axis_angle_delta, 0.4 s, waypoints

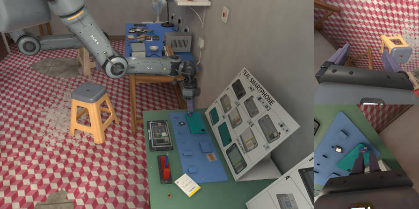R 464 -549 49, 3 -17 -99, 99 15 0, 18. L 462 38 81, 0 0 -100, 0 100 0, 94. Base. Camera -414 -901 721, 69 44 -58, 55 -83 3

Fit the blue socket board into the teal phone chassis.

right position: -0.1 0.0 -2.3; rotation: 0.00 -0.02 -1.00 1.0
base: 0.0 0.0 0.0
